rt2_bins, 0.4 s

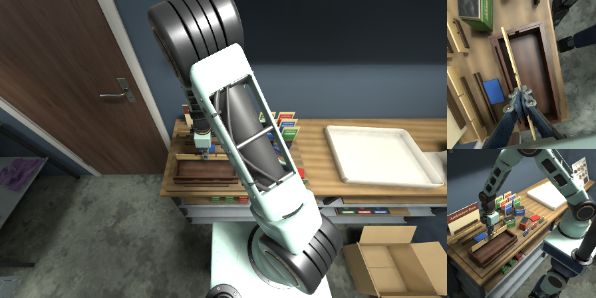R 425 215 914, 0 1 -100, -100 0 0, 3. Base. Head 0 55. Camera -8 135 1581, 57 0 -82, 0 -100 0

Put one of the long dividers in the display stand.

0 128 128 122 128 128 128 255 128 128 128 128 128
